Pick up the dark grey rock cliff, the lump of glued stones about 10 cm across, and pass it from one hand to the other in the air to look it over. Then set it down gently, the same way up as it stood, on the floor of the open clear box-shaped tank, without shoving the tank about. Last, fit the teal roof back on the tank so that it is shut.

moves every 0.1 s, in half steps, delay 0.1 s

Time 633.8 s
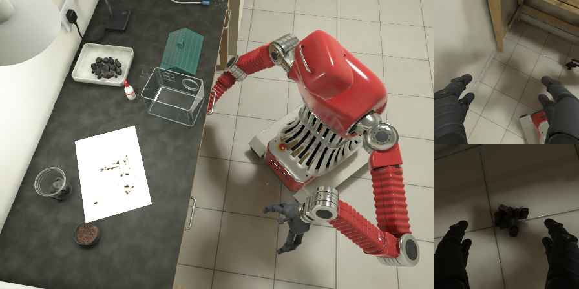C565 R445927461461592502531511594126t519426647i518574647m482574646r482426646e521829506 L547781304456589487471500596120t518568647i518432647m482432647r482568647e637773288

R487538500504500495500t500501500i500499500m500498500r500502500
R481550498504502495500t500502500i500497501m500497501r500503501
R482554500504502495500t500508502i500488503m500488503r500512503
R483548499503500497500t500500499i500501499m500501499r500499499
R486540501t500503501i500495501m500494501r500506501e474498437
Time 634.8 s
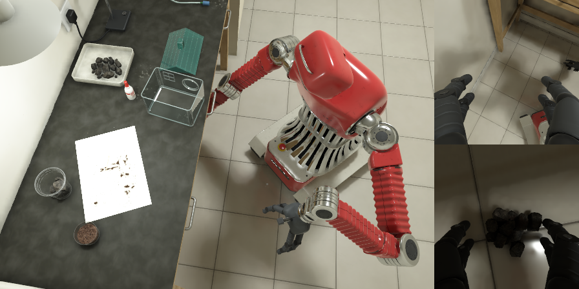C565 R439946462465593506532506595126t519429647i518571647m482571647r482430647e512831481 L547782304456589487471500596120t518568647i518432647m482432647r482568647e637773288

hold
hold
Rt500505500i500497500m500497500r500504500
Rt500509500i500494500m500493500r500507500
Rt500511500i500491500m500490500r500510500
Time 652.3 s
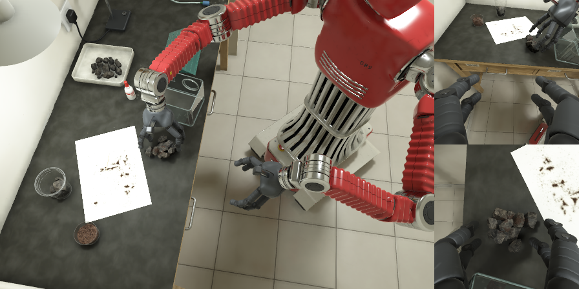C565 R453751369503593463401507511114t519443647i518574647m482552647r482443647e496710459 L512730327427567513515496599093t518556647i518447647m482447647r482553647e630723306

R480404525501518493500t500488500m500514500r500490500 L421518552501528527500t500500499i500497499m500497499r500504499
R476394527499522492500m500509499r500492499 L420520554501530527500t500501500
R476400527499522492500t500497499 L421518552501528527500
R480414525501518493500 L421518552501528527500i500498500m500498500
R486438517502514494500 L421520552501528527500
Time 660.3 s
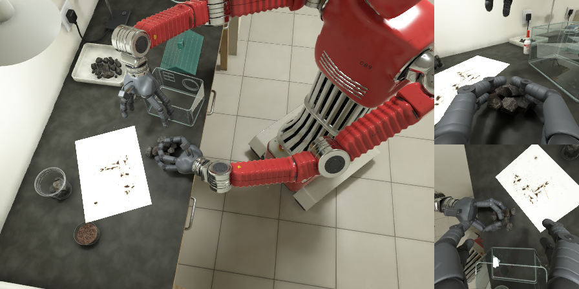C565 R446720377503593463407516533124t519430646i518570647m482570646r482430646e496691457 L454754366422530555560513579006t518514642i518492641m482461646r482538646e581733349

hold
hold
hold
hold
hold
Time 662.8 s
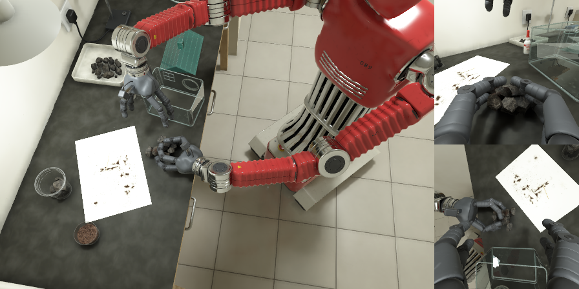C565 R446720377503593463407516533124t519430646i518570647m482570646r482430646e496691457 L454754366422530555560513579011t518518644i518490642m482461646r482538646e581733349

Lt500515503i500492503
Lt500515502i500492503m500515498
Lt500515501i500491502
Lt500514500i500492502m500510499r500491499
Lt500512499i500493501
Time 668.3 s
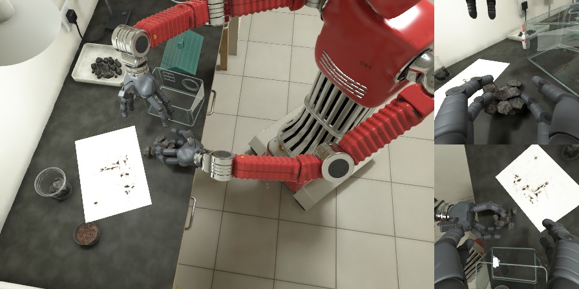C565 R446720377503593463407516533124t519430646i518570647m482570646r482430646e496691457 L455751368420536548559531575065t518551647i518469647m482467649r482532650e584734345

Li500499500m500499500r500501500
Lt500501500
Lt500502500i500498500m500499500r500500499
Lt500503500i500498500m500498500r500501499
Lt500505500i500494500m500494499r500505499
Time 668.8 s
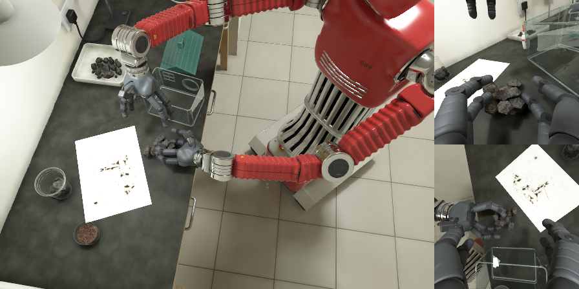C565 R446720377503593463407516533124t519430646i518570647m482570646r482430646e496691457 L455752368420536548559531575068t518552647i518468647m482466649r482535650e584734345

Lt500507500i500488500m500489498r500507497
Lt500508500i500483500m500484497r500511497
Lt500509500i500483500m500483498r500513498
Lt500505500m500490499r500512499
Lt500501500r500509500
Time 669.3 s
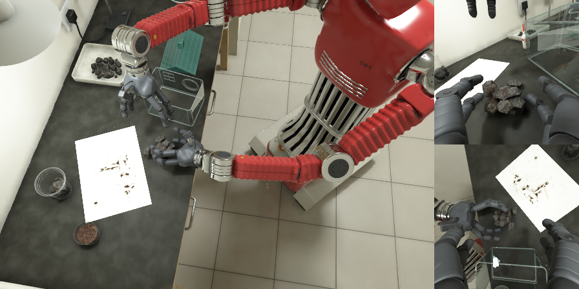C565 R446720377503593463407516533124t519430646i518570647m482570646r482430646e496691457 L455752368420536548559531575100t518565647i518448647m482446647r482549647e584734345

Lt500498500
Lt500497500r500502500
Lt500497500
hold
Lt500498500
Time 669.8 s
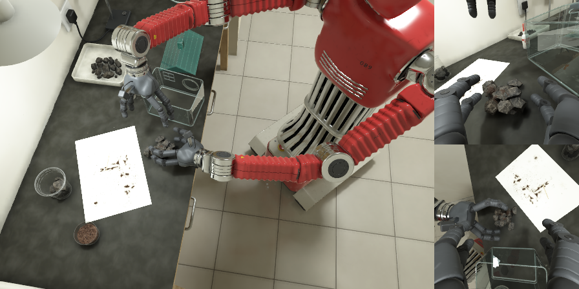C565 R446720377503593463407516533124t519430646i518570647m482570646r482430646e496691457 L455752368420536548559531575098t518561647i518446647m482446647r482554647e584734345

Lt500497500
Lt500497500
Lt500497500
Lt500497500
Lt500497500
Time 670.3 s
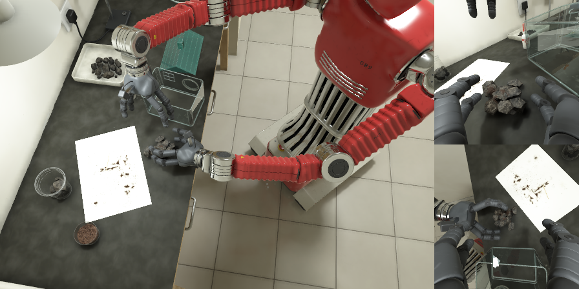C565 R446720377503593463407516533124t519430646i518570647m482570646r482430646e496691457 L455752368420536548559531575095t518557647i518446647m482446647r482554647e584734345

L502496501503500500500
L502496501506500499500
L500496500513498500500t500499500
L501496498520496501500
L498502496524494502500
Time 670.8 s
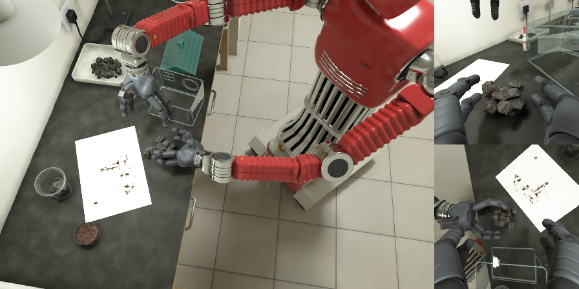C565 R446720377503593463407516533124t519430646i518570647m482570646r482430646e496691457 L454751368420532550558524578092t518554647i518446647m482446647r482554647e584736346

L498508493524494502500
L495512491524494502500
L495512491524494502500
L495510493520494501500
L497506495513496500500
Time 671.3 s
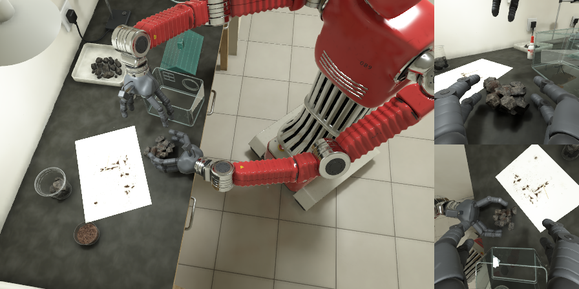C565 R446720377503593463407516533124t519430646i518570647m482570646r482430646e496691457 L453754366417522551554509584092t518554647i518446647m482446647r482554647e583738350

L497500497507498501500
hold
hold
hold
Lt500497500i500503500m500503500r500498500
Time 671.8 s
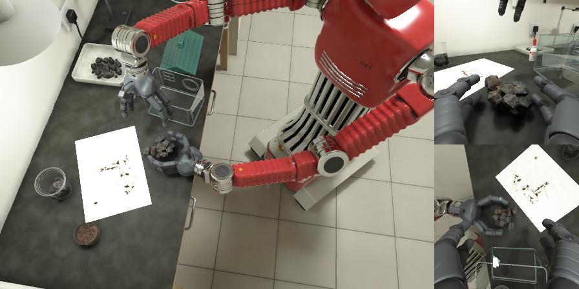C565 R446720377503593463407516533124t519430646i518570647m482570646r482430646e496691457 L452755366416519551553505585092t518554647i518446647m482446647r482554647e582738352

Lt500493500i500507500m500507500r500494500
Lt500490500i500510500m500510500r500491500
Lt500491500i500511500m500511500r500490500
Lt500494500i500511500m500511500r500489500
Lt500496500i500511500m500512500r500489500
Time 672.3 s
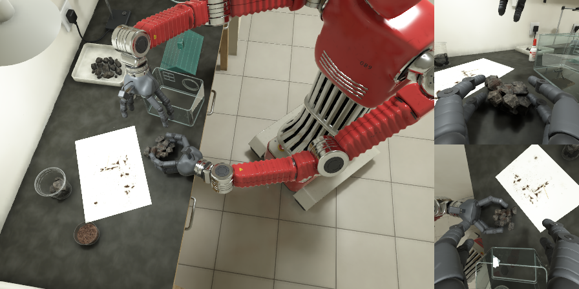C565 R446720377503593463407516533124t519430646i518570647m482570646r482430646e496691457 L452755366416519551553505585067t518542647i518459647m482458647r482543647e582738352

Lt500495500i500505500m500505500r500500499
Li500505500m500499500
Lt500495500m500499500
Lt500495500
Lt500497499i500505499m500506499r500494500
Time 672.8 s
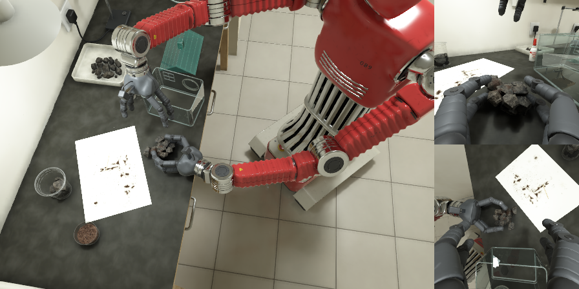C565 R446720377503593463407516533124t519430646i518570647m482570646r482430646e496691457 L452755365416519551553505585053t518535647i518467647m482460647r482543646e582738352

Lt500486497i500521495m500523496r500477497
Lt500476493i500536487m500539488r500461490
Lt500473491i500537483m500545483r500454485
Lt500512503i500481505m500504500r500492500
Lm500504500r500491500
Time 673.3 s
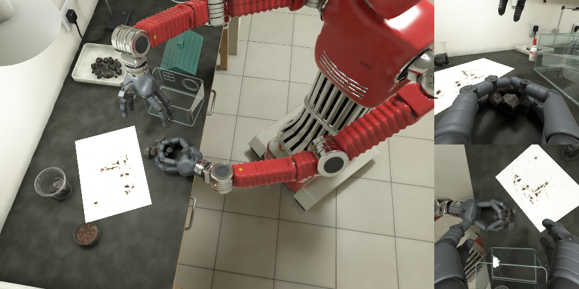C565 R446720377503593463407516533124t519430646i518570647m482570646r482430646e496691457 L452755366416519551553505585002t518514642i518497638m482463646r482540647e582738352

Lm500506500r500489500
Lm500508500r500487500
Lm500509499r500486499
Lm500511499r500486498
Lm500513499r500485498
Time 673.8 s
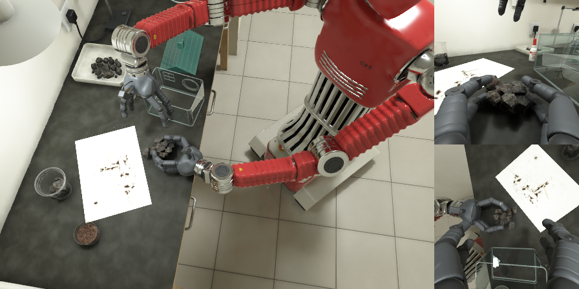C565 R446720377503593463407516533124t519430646i518570647m482570646r482430646e496691457 L452755366416519551553505585049t518533646i518468647m482461647r482539648e582738352

Lt500518500m500514499r500485499
Lm500513500r500486500
hold
hold
hold
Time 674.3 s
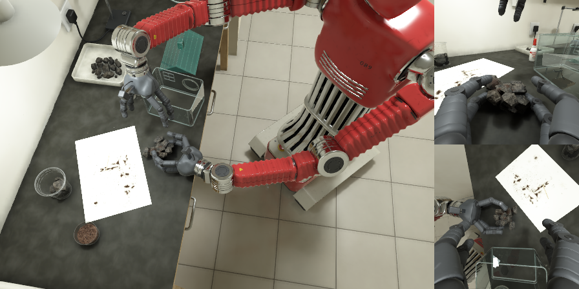C565 R446720377503593463407516533124t519430646i518570647m482570646r482430646e496691457 L452755365416519551553505585067t518550646i518467647m482461648r482538649e582738352

hold
Lm500514499
hold
hold
hold
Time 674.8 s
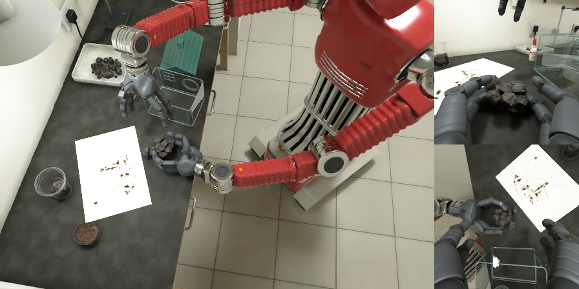C565 R446720377503593463407516533124t519430646i518570647m482570646r482430646e496691457 L452755365416519551553505585067t518551646i518467647m482461648r482538649e582738352

L502492501
L502486501
L502478501
L502474501
L502478501
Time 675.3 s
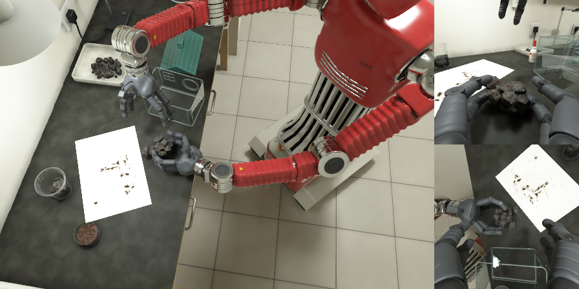C565 R446720377503593463407516533124t519430646i518570647m482570646r482430646e496691457 L452753366416519551553505585067t518551646i518467647m482461649r482539649e582738351

L503484500
hold
hold
hold
L502494501
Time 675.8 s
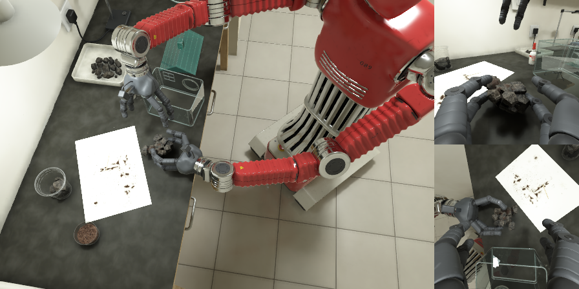C565 R446720377503593463407516533124t519430646i518570647m482570646r482430646e496691457 L452751365416519551553505585067t518551646i518467647m482461649r482539649e583738350

L502494501
L502492501
L503490503
L502486501
L502480501
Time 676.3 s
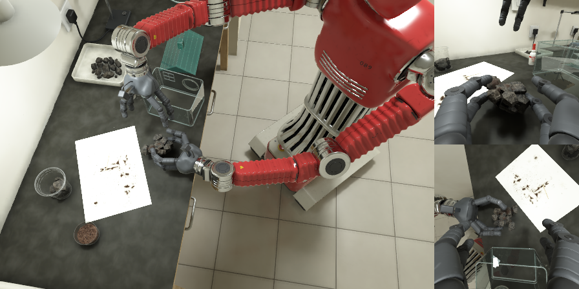C565 R446720377503593463407516533124t519430646i518570647m482570646r482430646e496691457 L452750366416519551553505585067t518551646i518467647m482461649r482539649e583738350

L502474501
L503470503
L503466500
L503464500
L502466501
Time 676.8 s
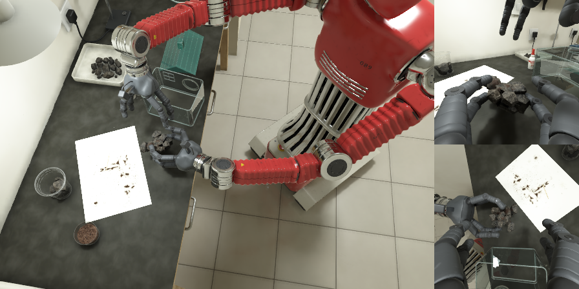C565 R446720377503593463407516533124t519430646i518570647m482570646r482430646e496691457 L452744365416519551553505585067t518551646i518467647m482461649r482539649e583736348

L502472501
L502478501
L502484501
hold
hold
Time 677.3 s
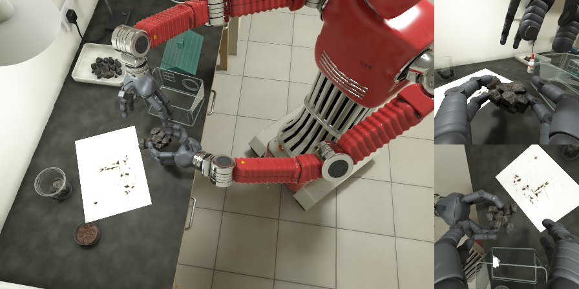C565 R446720377503593463407516533124t519430646i518570647m482570646r482430646e496691457 L452739366416519551553505585067t518551646i518467647m482461649r482539649e583734346

hold
R500504497500498500500t500501501i500499501m500498501r500502501
R499512492501494498500t500506502i500491502m500491502r500509502
R499526479500490497500t500502500i500498500m500498500r500502500
R501536470500488497500t500502501i500497501m500497501r500503501
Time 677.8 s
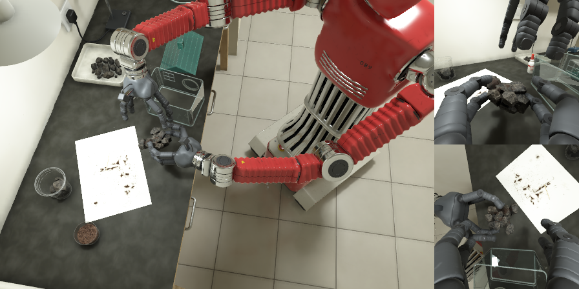C565 R445723375505593463406517529115t519434647i518565648m482565648r482435648e497691453 L452739366416519551553505585067t518551646i518467647m482461649r482539649e583734346

R507542469500492497500t500508501i500489502m500488502r500512502
R513538472500496497500t500499500i500501500m500500499r500501500
R516536474t500504501i500493501m500493501r500507501
R515532479t500495499i500507498m500508498r500492498
R515530481
